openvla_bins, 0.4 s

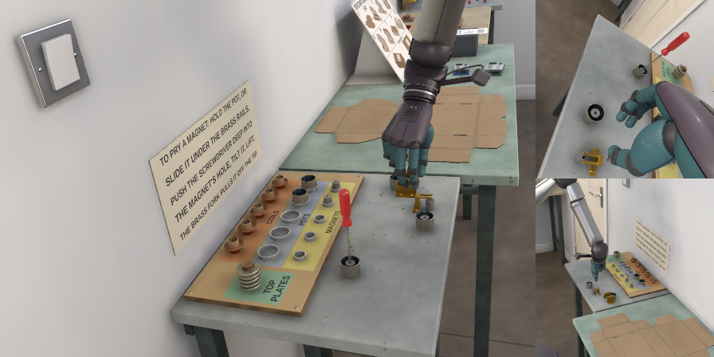R 277 -4 997, 14 88 45, -59 44 -68, 32, tips 15 24 124, 24 70 125, 6 71 125, -10 40 66, -21 39 59. Base. Camera 554, -15 -88 -44

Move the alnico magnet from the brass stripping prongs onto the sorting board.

145 133 144 121 95 110 85 128 128 128 128 128 128 128 128 128 128 128 128 128 128 128 128 128 128
